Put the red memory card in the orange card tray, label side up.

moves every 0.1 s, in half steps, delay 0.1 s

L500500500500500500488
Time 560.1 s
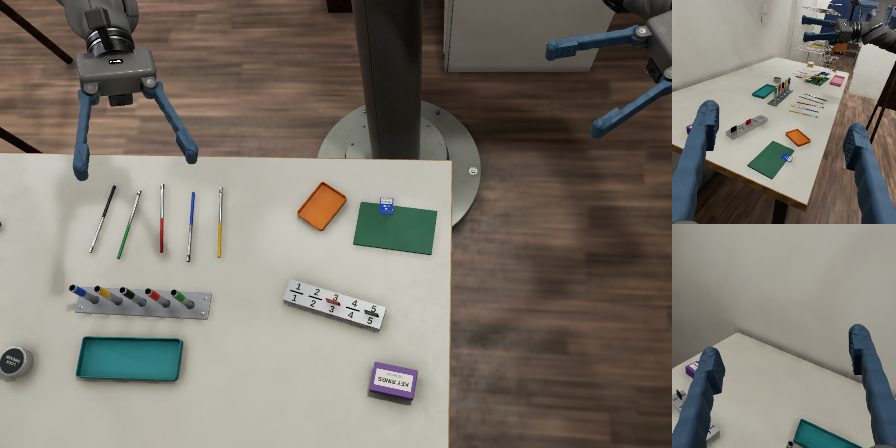C567 R414670345530507405412463470124e348681474 L556687374405508471471504596124e606733458

L491506494500502498500
L476514483500504492475
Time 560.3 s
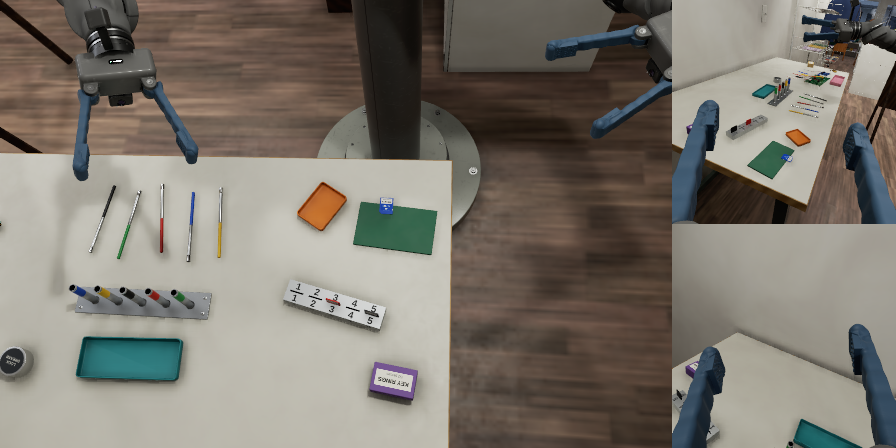C567 R414670345530507405412463470124e348681474 L556687374405509471472504596124e606733458

L451526463501508485500
L427538446501514477464
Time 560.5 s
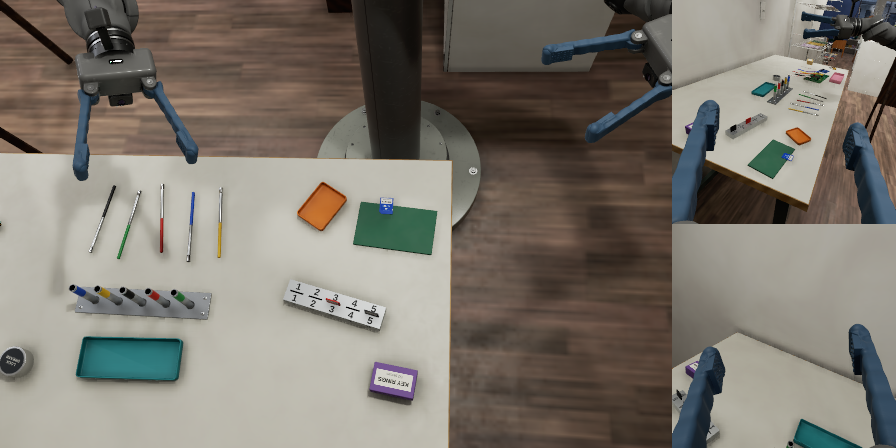C567 R414670345530507405412463470124e348681474 L553689372404512473473505596106e607732455

L410548435500516473500
L401554429500518469487e525464398
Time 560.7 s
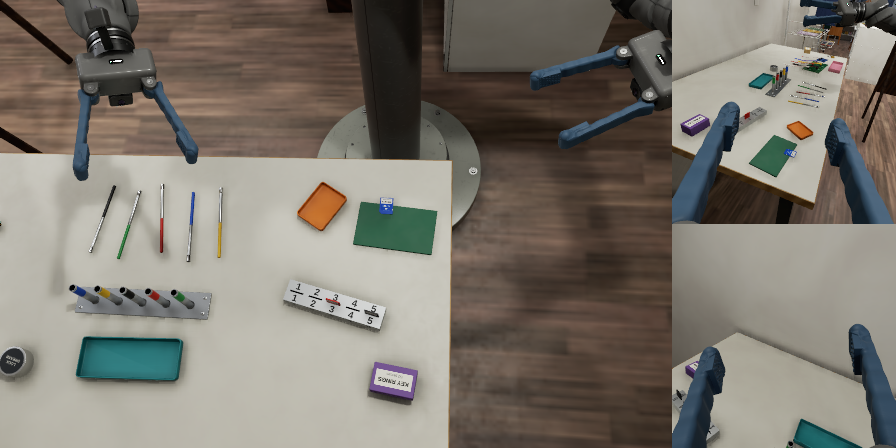C567 R414670345530507405412463470124e348681474 L545693366404519478479506598088e610729448

L399558428500518469500e517460390
L398558426502518469488e509456381
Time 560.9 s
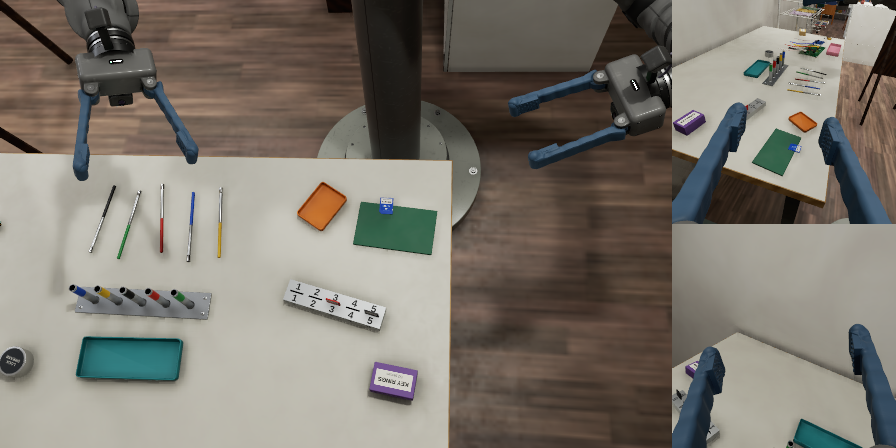C567 R414670345530507405412463470124e348681474 L534699358406530485487508599069e612726439

L400558425501516467500e500452377
L400556425499516467488e485452372
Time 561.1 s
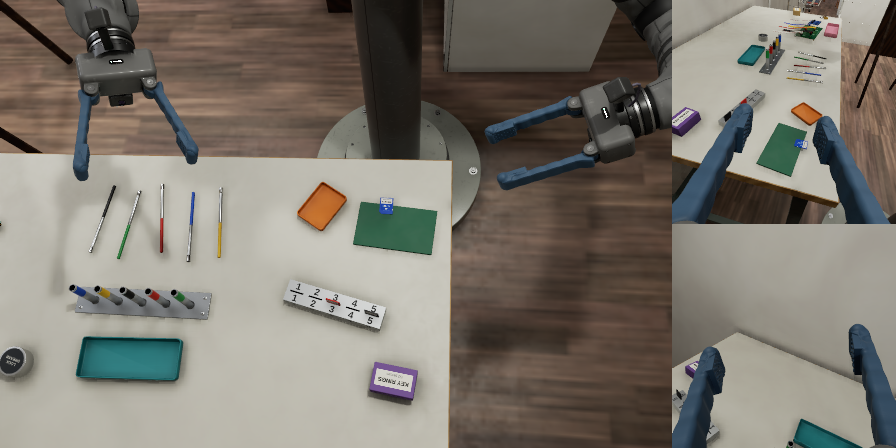C567 R414670345530507405412463470124e348681474 L528703354407536490492508599063e612722428

L400556425499516467500e468454370
L400556425500516469488e450456372
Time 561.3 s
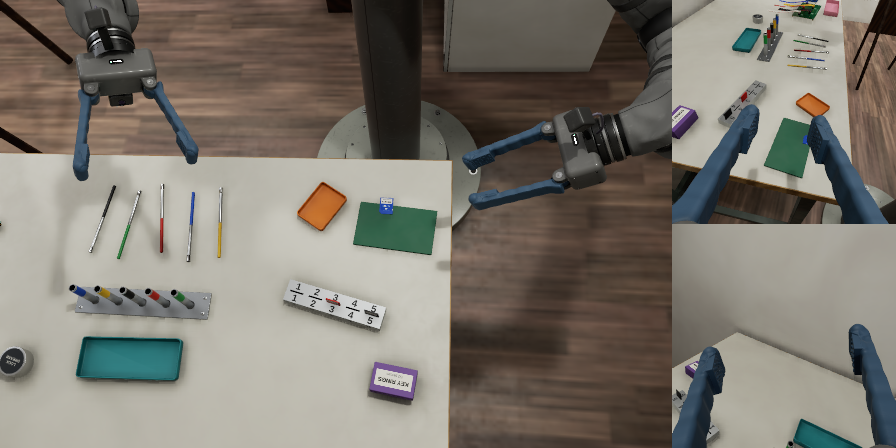C567 R414670345530507405412463470124e348681474 L517709346412547496500509600045e610717417

L400554425500516469500e432460373
L400554425500516469488e417462379
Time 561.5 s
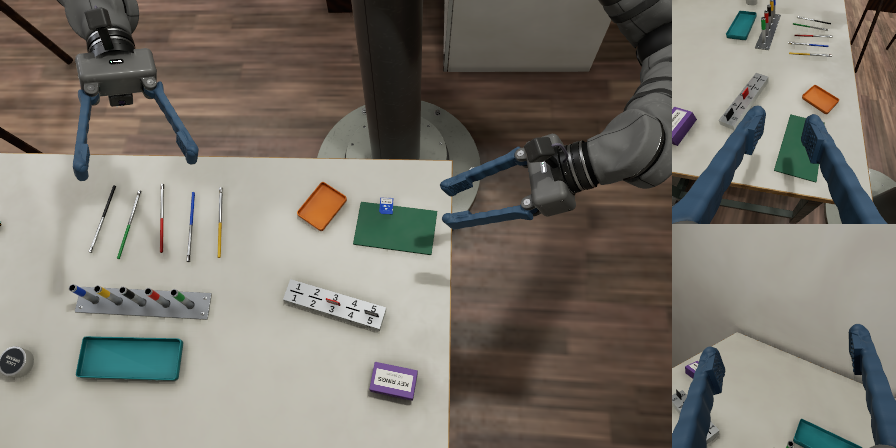C567 R414670345530507405412463470124e348681474 L510712341415553500505508600038e605714406

L398556426499518467500e402462384
L399558428499518467500
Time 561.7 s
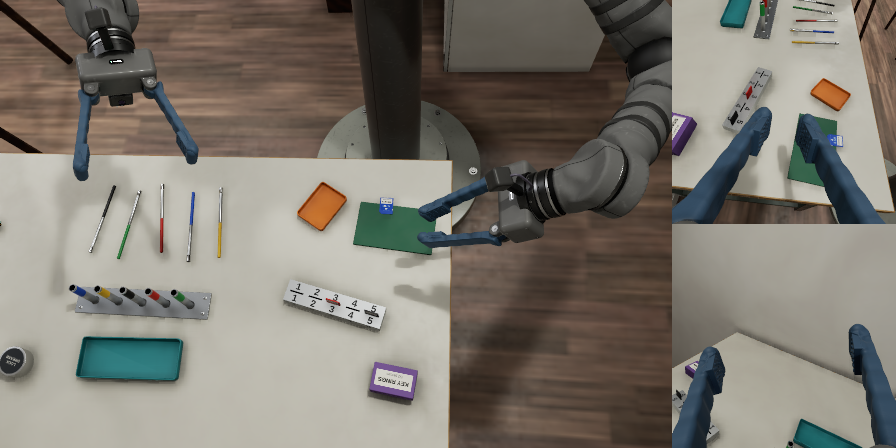C567 R414670345530507405412463470124e348681474 L502717334420560505511507599026e597711395

L397562432499518467500
L398564436499516467500
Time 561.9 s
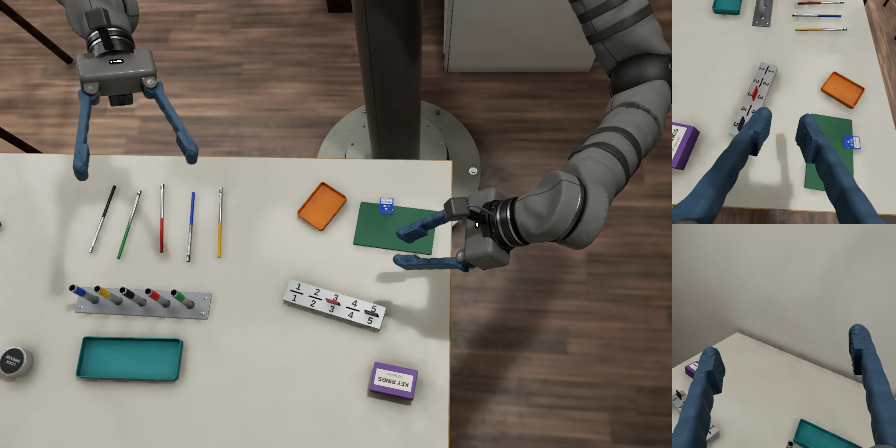C567 R414670345530507405412463470124e348681474 L493723328427568509518506598026e587707386

L398570442497516468500
L399574450498516470500
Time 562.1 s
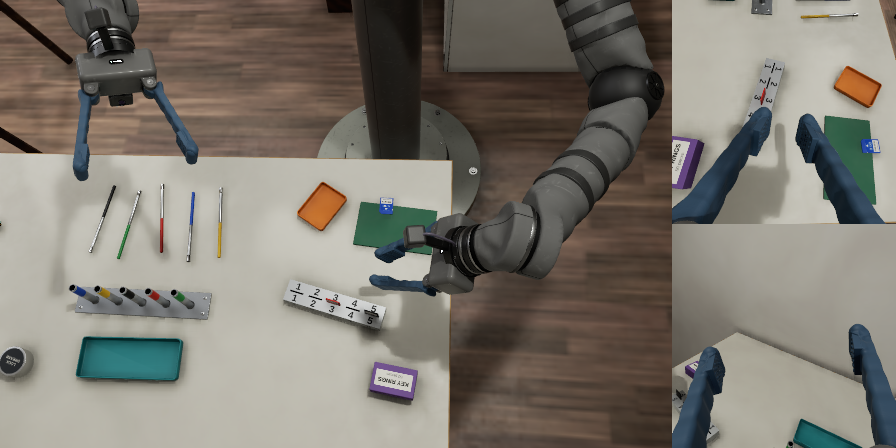C567 R414670345530507405412463470124e348681474 L484728323434574513523504597026e576702379

L413572467498516472500
L435562483499512478500
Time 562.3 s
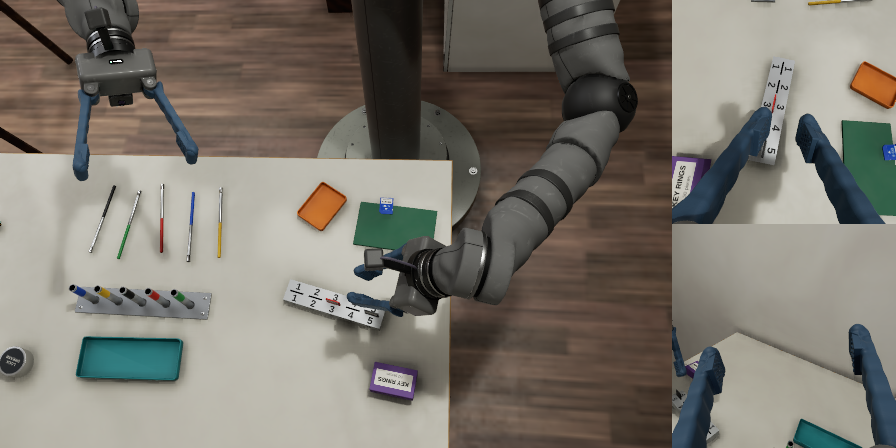C567 R414670345530507405412463470124e348681474 L476735319441579517529501596026e565699374

L460542494499508484500
L479522498
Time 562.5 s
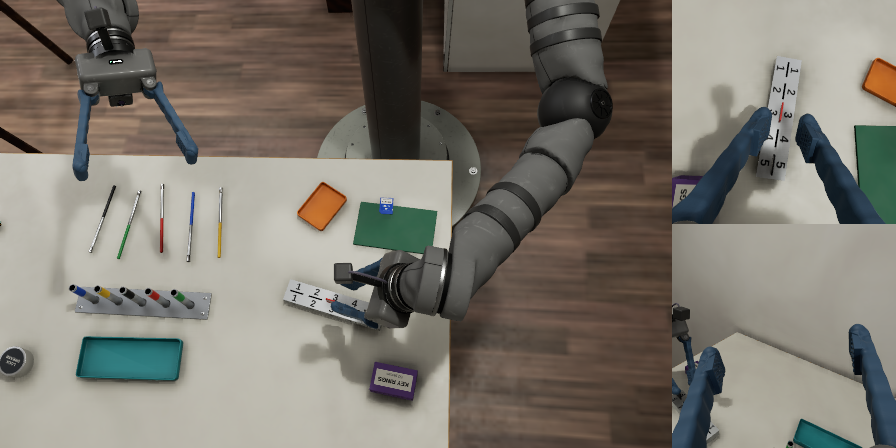C567 R414670345530507405412463470124e348681474 L472740319446582519532499595026e558697372

hold
L498502500
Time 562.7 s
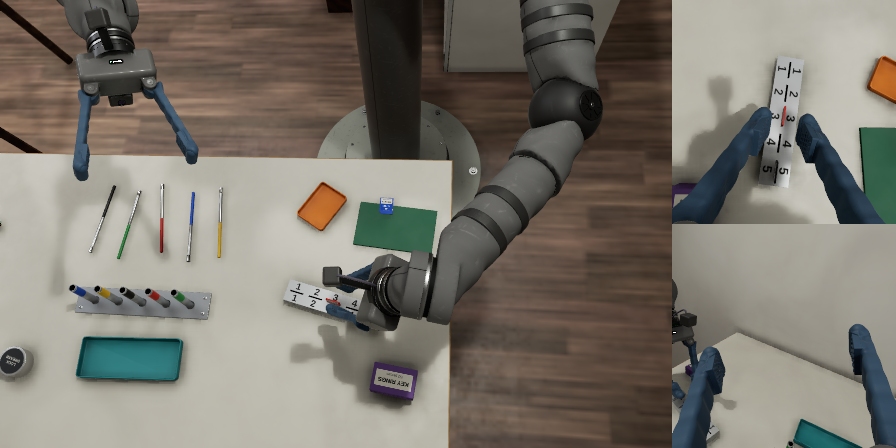C567 R414670345530507405412463470124e348681474 L471740319448583518532499595026e557696372

hold
hold
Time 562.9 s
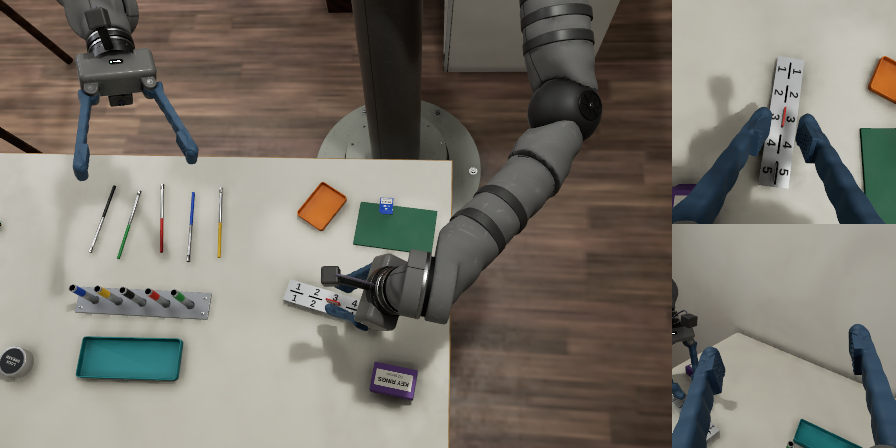C567 R414670345530507405412463470124e347681474 L471740319448583518532500595026e557696372

L497510503
L489524506
L482542510e484528512
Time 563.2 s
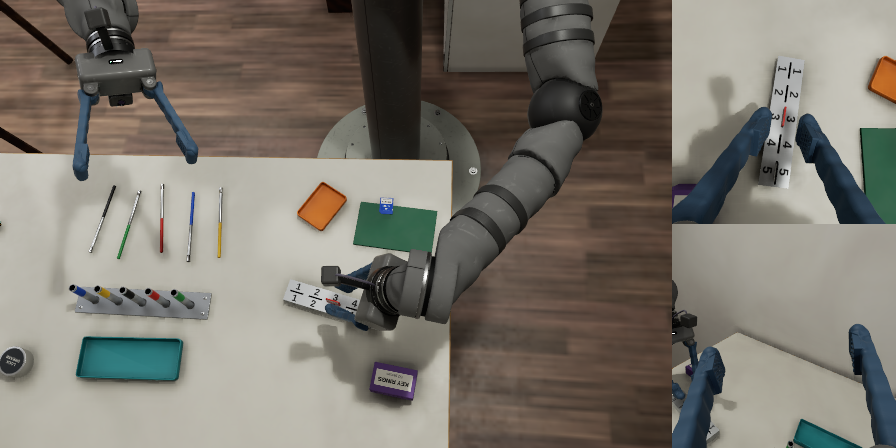C567 R414670345530507405412463470124e347681475 L471741319448583518532500595026e556697372

L476552511
L477548509
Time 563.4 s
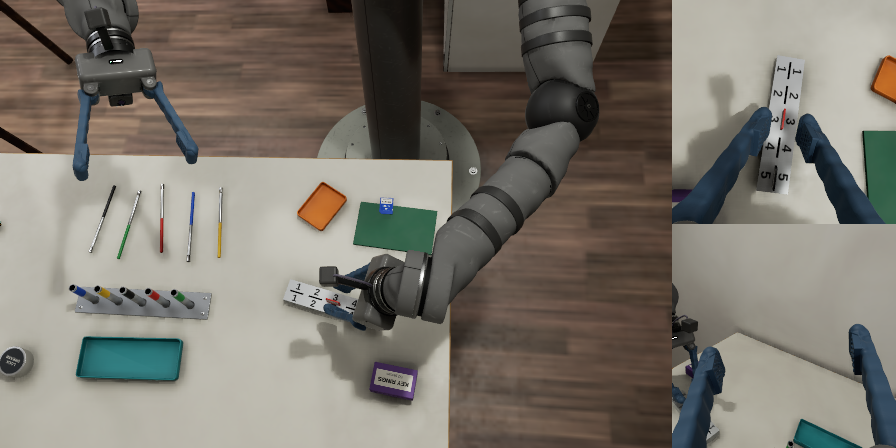C567 R414670345530507405412463470124e348681474 L469745320448583518532500595026e555700373

L481536506
L490522502
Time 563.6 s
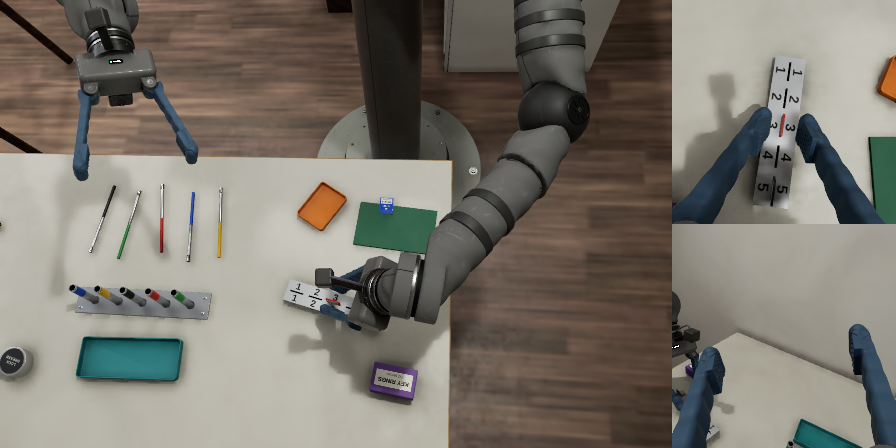C567 R414670345530507405412463470124e348681474 L467749321448583518532499595026e553701374

hold
hold
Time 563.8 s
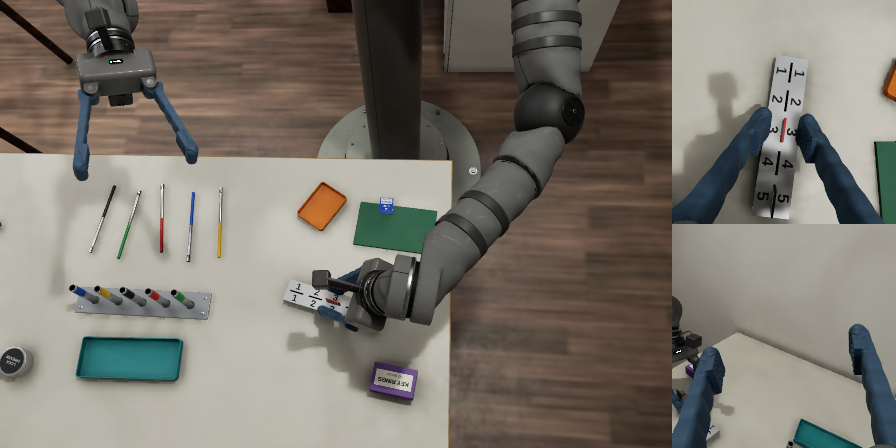C567 R414670345530507405412463470124e348681474 L466751321448583518532499595026e552702374

L500500500498500500474
hold
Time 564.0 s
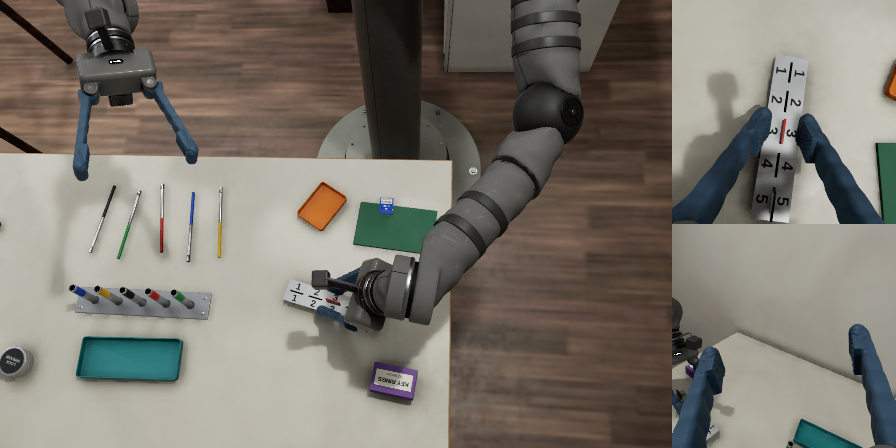C567 R414670345530507405412463470124e348681474 L466751321448583518532500595026e552702374

hold
hold
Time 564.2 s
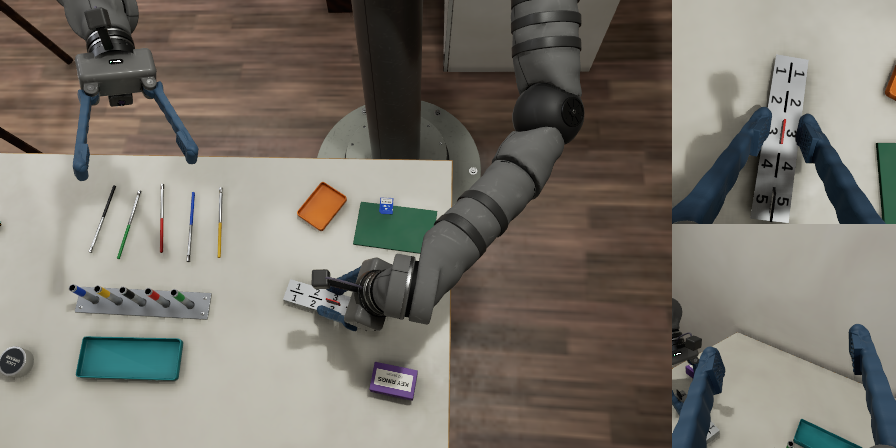C567 R414670345530507405412463470124e348681474 L466751321448583518532500595003e553702374

hold
hold
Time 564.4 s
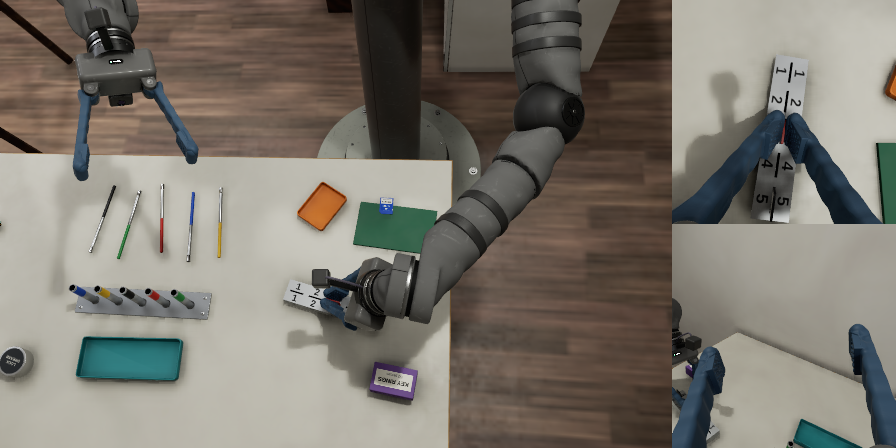C567 R414670345530507405412463470124e348681474 L466751321448583518532500595000e553702374

L500488500
L498472500
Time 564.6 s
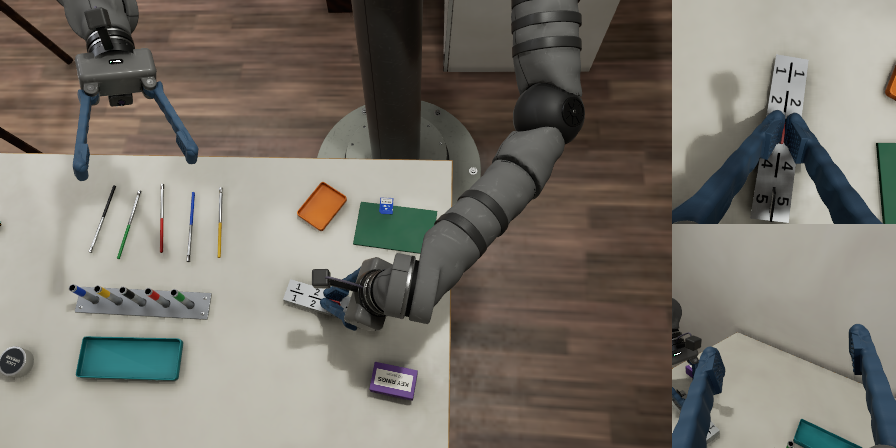C567 R414670345530507405412463470124e348681475 L466751321448583518532500595000e553702374

L497444507498502502500
L496426519495504503500
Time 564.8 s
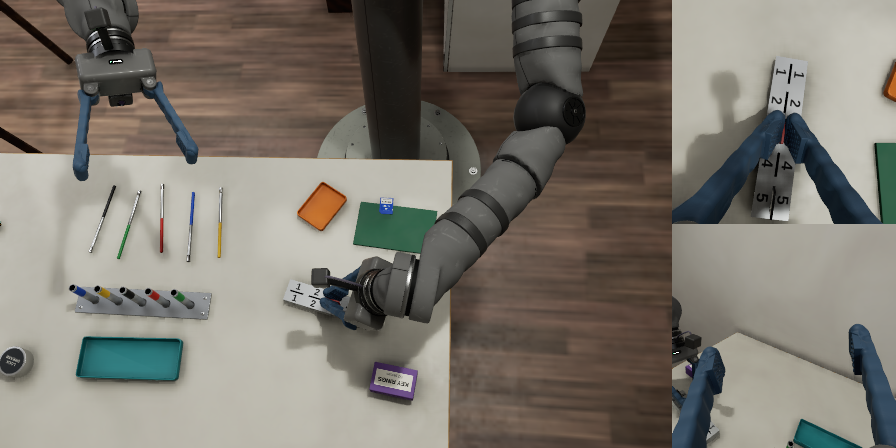C567 R414670345530507405412463470124e348681475 L466749321447583517532500595000e554701374

L493430553486512509500
L488448586476518513500e564542529
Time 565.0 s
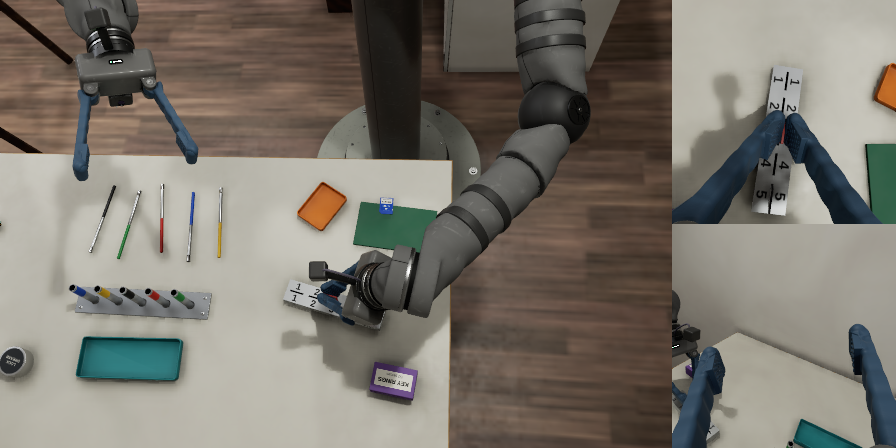C567 R414670345530507405412463469124e347681475 L466742323447583516533503594000e557700373

L484476614469524519500
L480494627468524521500
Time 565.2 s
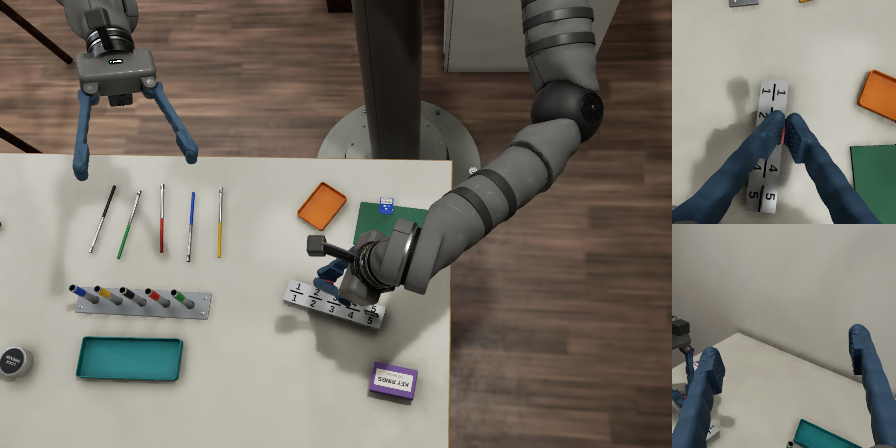C567 R414670345530507405412463469124e348681475 L464737333443582511540515591000e563706377

L481504629468526521500
L479508629468526521500
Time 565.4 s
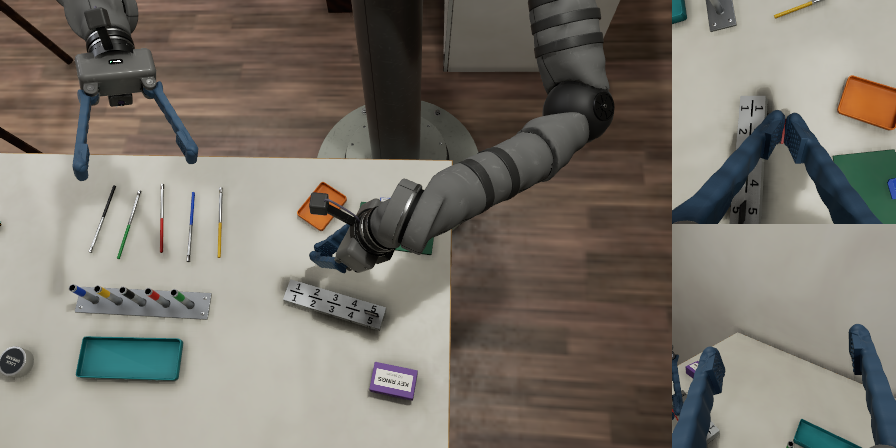C567 R414670345530507405412463469124e347681475 L463737342440580508544524587000e569712382

L481522621467526519500e547562566
L483538610467524519500
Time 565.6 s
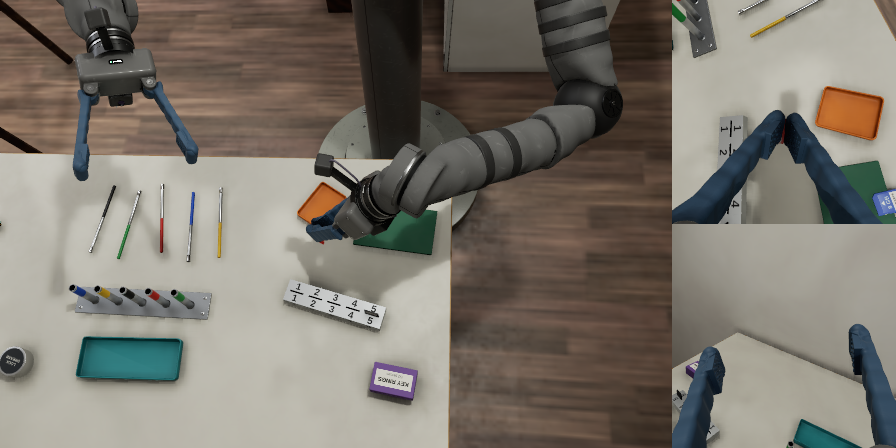C567 R414670345530507405412463469124e348681475 L461738353436577505548535580000e574717387

L488550578473520516500
L493552544480516512500
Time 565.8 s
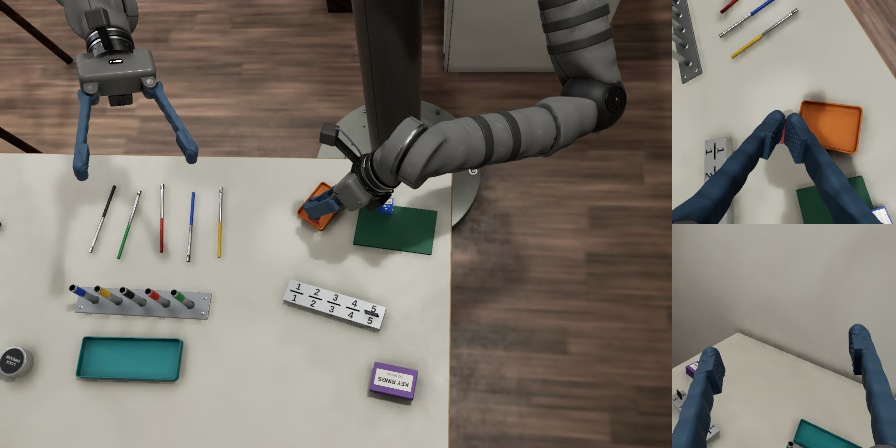C567 R414670345530507405412463469124e347681475 L459742362432573502551546572000e577722394

L496538517489510506500
L499520504
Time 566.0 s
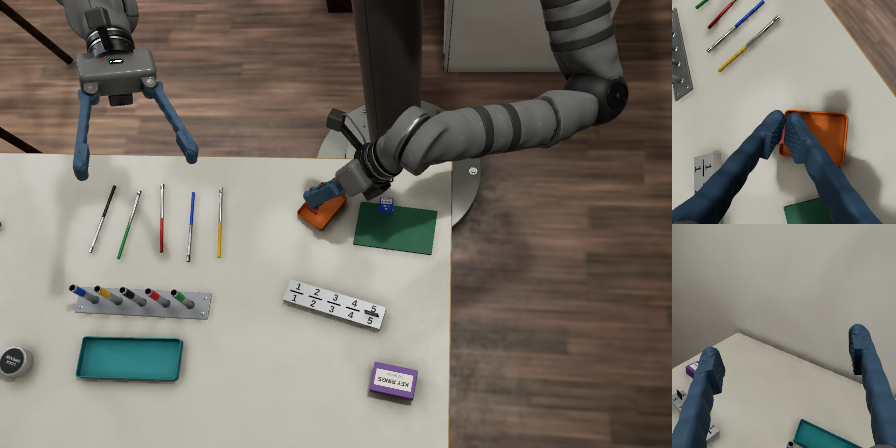C567 R414670345530507405412463469124e347681475 L459746365430571501553552567000e578724397

hold
hold
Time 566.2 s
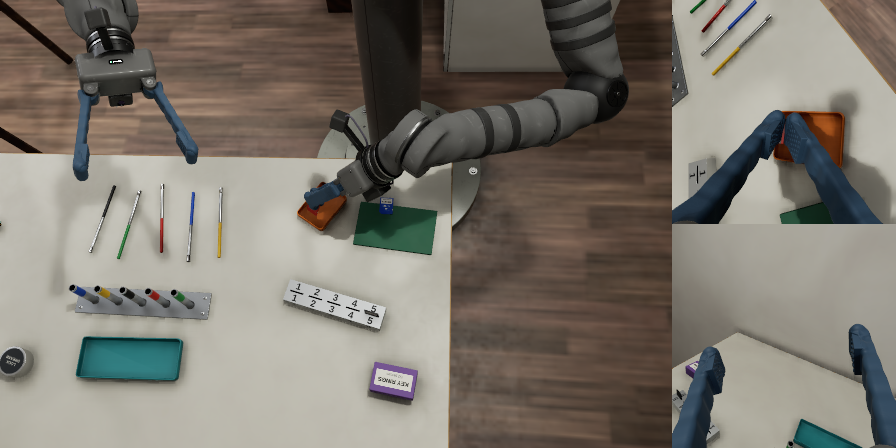C567 R414670345530507405412463470124e347681475 L459748366429571501553553566000e579725397

hold
L500512500
L500524500
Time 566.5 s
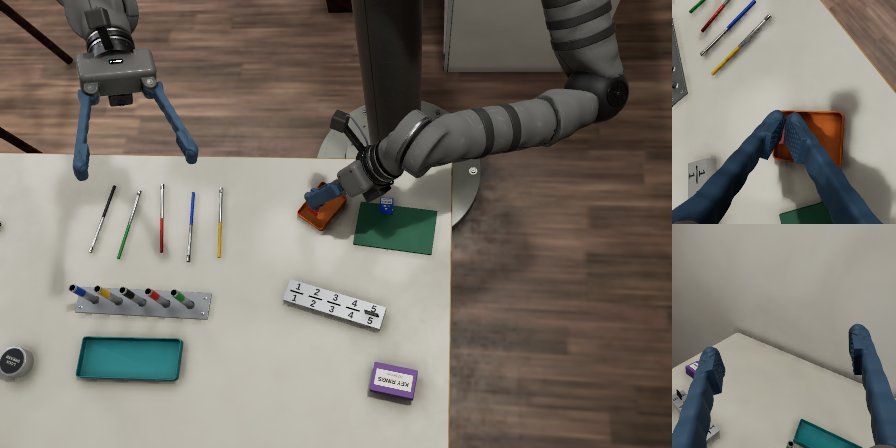C567 R414670345530507405412463470124e347681475 L459748366429571501553553566000e579725397

L500530500
L500524498
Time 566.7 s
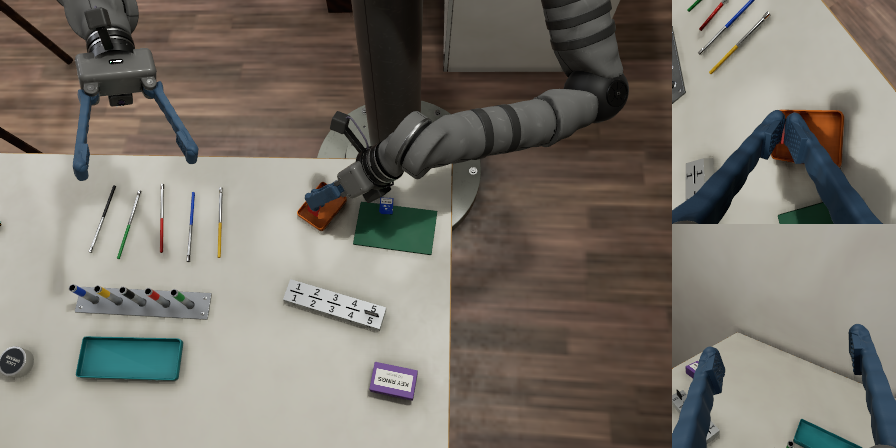C567 R414670345530507405412463470124e348681474 L459750366429571501553553566000e579725398

L500516500
hold
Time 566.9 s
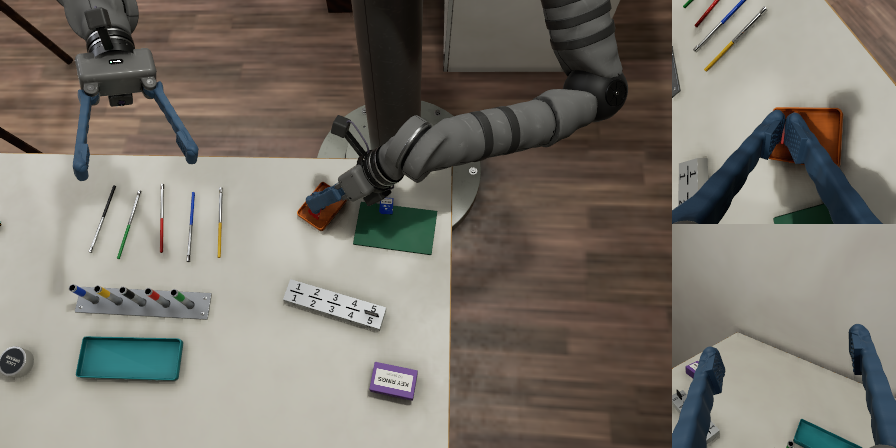C567 R414670345530507405412463470124e348681474 L459752366429571501553553566000e579726399

L500502500
hold
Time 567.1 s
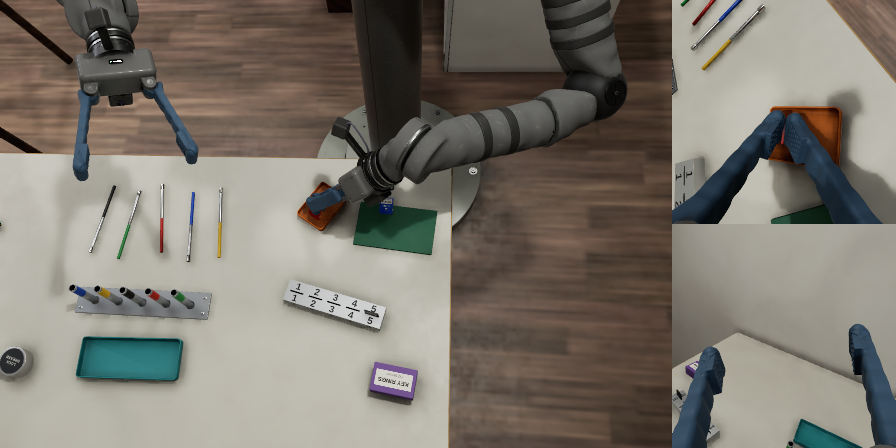C567 R414670345530507405412463470124e348681474 L459753366429571501553553566000e579726399

hold
L500500500500500500510
L500500500500500500507
hold
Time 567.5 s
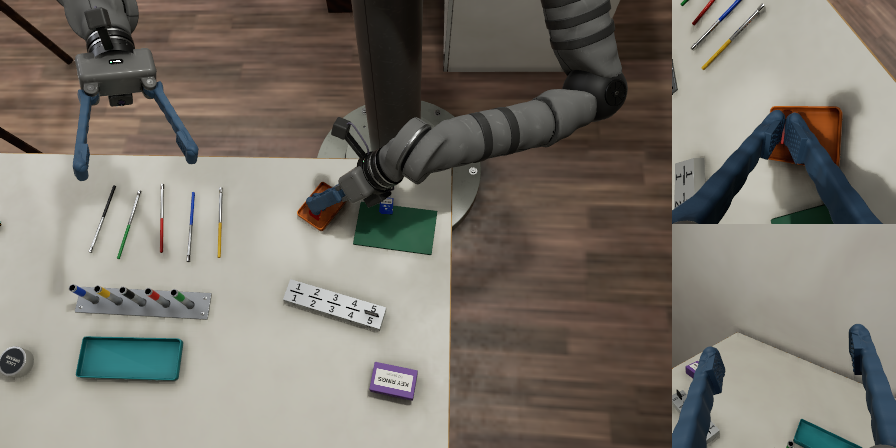C567 R414670345530507405412463470124e348681474 L459753366429571501553553566000e579726399

hold
hold
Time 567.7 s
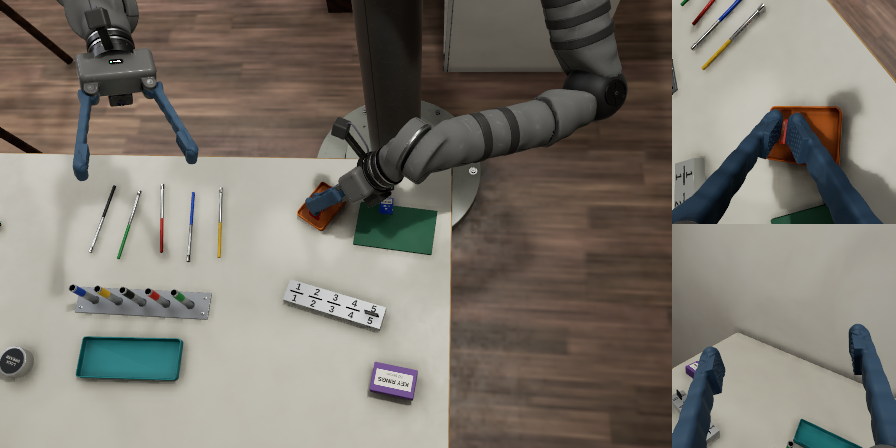C567 R414670345530507405412463470124e348681474 L459753366429571501553553566013e579726399

hold
L503502503
L508504509
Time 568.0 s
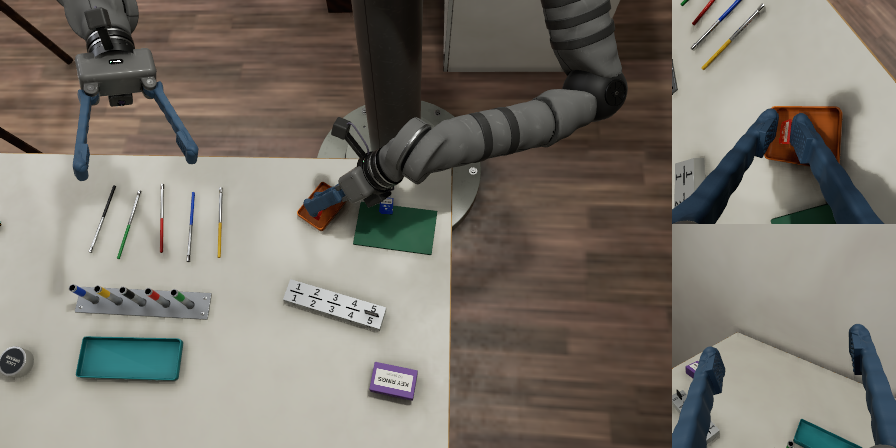C567 R414670345530507405412463470124e348681475 L459753366429571501553553566013e579726399

L511504514
L514502516
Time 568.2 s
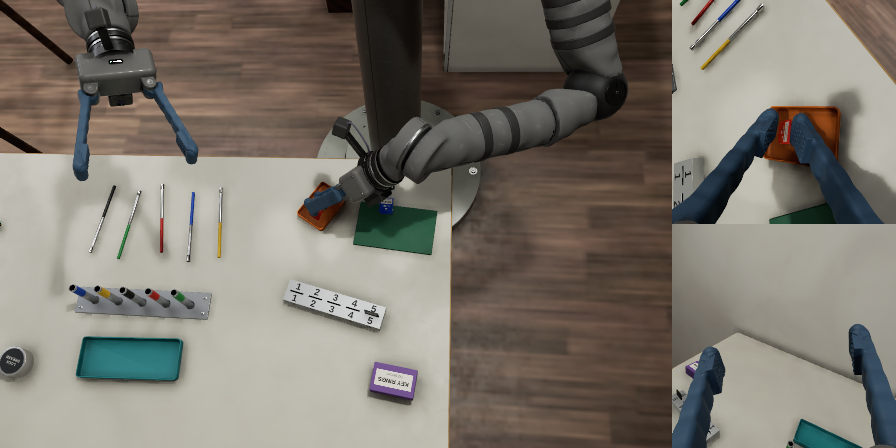C567 R414670345530507405412463469124e348681475 L459753366429571501553553566013e580726399

L511494514
L506478509e507500503
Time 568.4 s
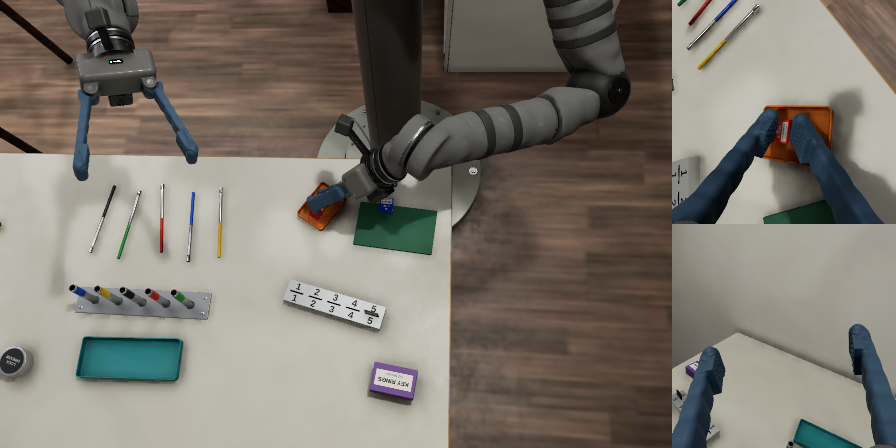C567 R414670345530507405412463469124e347681475 L461753368429571501553553566013e581726400

L506452507500500500504
L508424509
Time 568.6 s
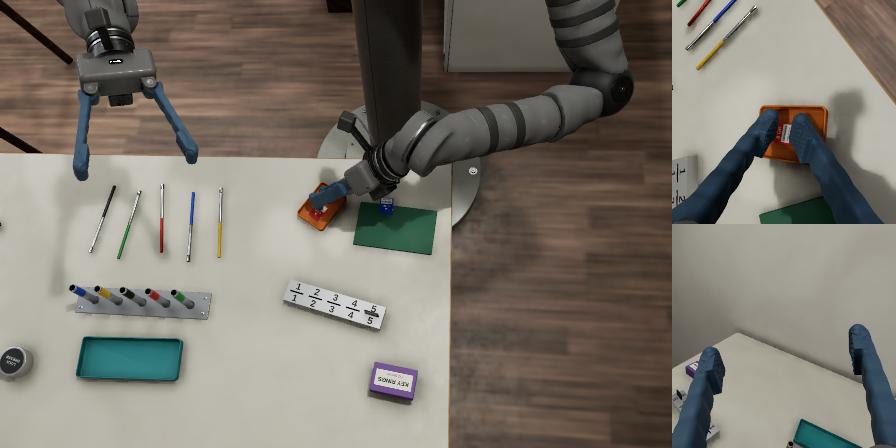C567 R414670345530507405412463469124e347681475 L461751369429571500553553566013e582726400

L516408517500500500537
L526402525
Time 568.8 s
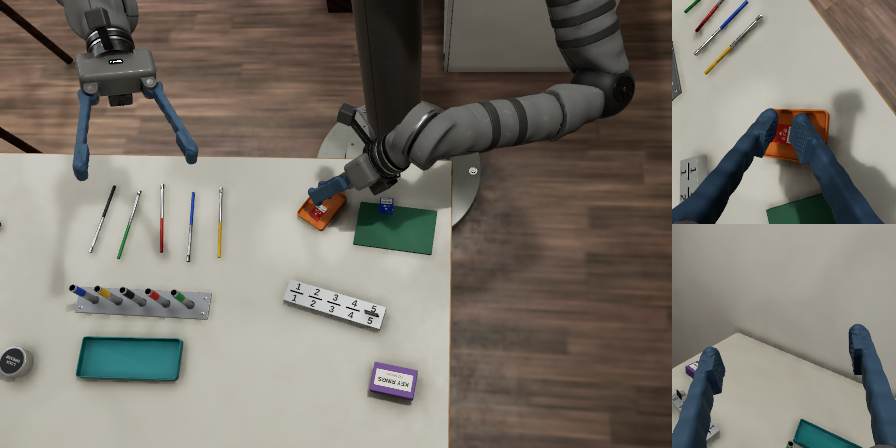C567 R414670345530507405412463470124e348681475 L462744369429571500553553566022e583723397

L529414531500500500537
L526432527e520478490
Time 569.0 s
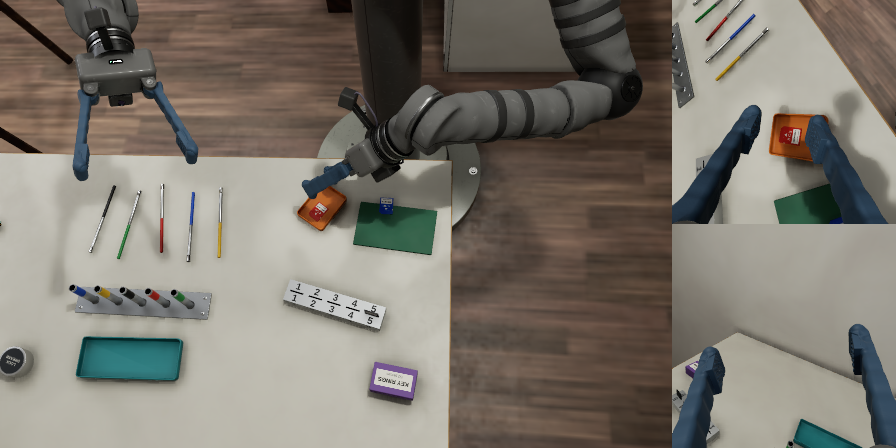C567 R414670345530507405412463469124e347681475 L465734372429571500553553566066e585720395

L518458519
hold
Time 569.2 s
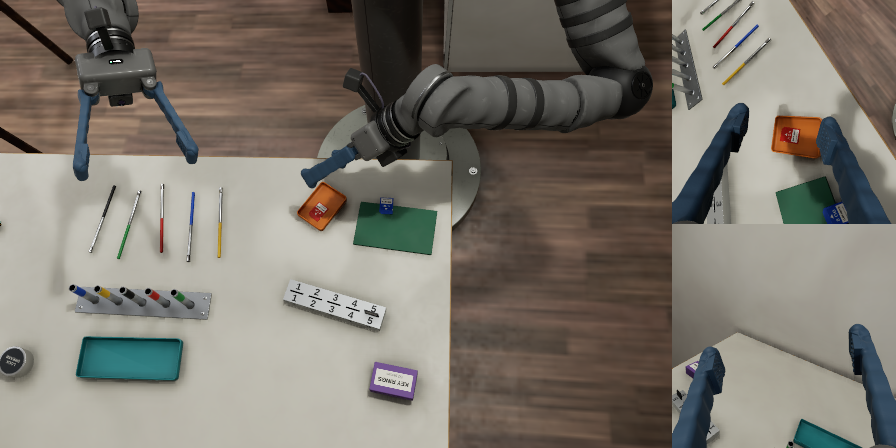C567 R414670345530507405412463469124e347681475 L466730374429571500553553566070e586718395

L503492503
hold
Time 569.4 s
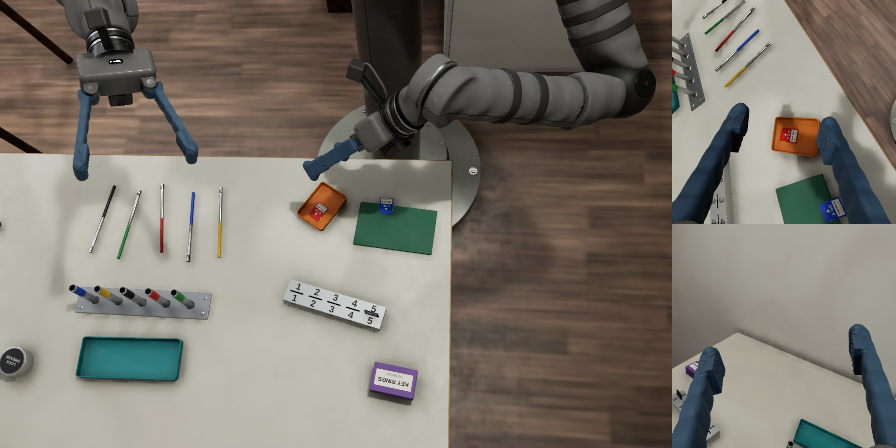C567 R414670345530507405412463469124e347681475 L467728375429571500553553566070e586718394

hold
hold
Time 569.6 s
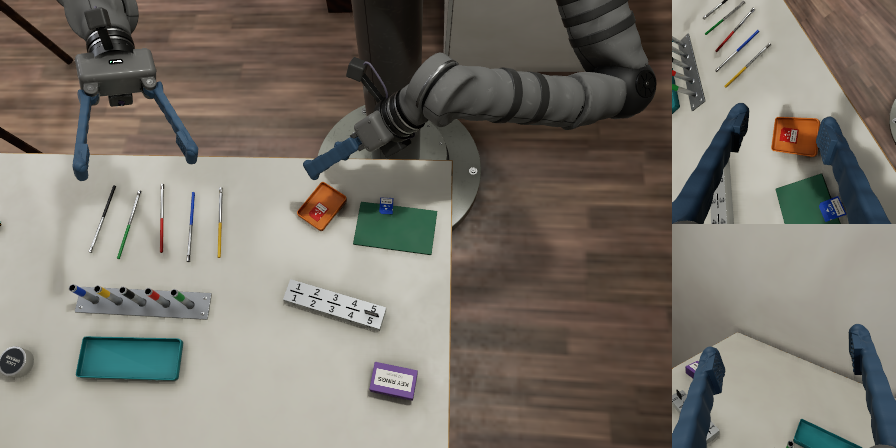C567 R414670345530507405412463470124e347681475 L467728375429571500553553566070e586718394

hold
hold
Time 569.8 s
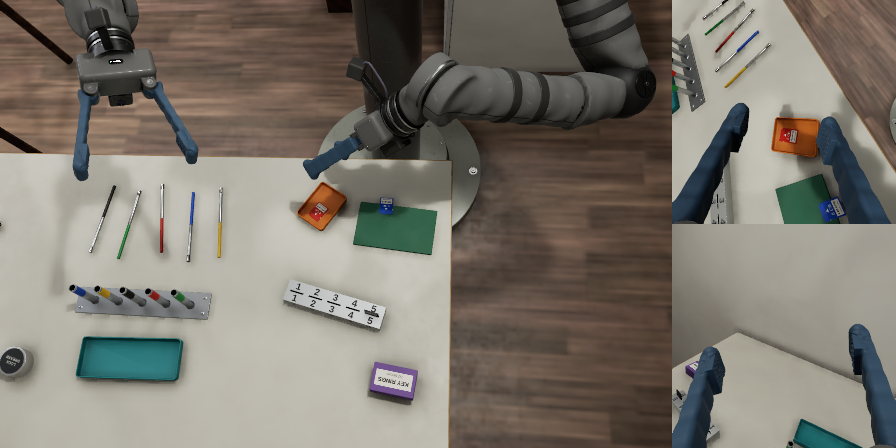C567 R414670345530507405412463470124e348681475 L467728375429571500553553566070e586718394

hold
hold
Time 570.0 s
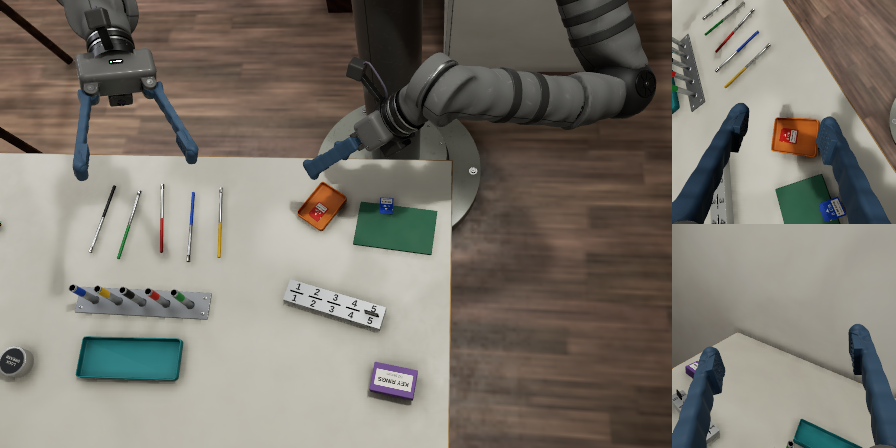C567 R414670345530507405412463470124e348681474 L467728375429571500553553566070e586718394

hold
hold
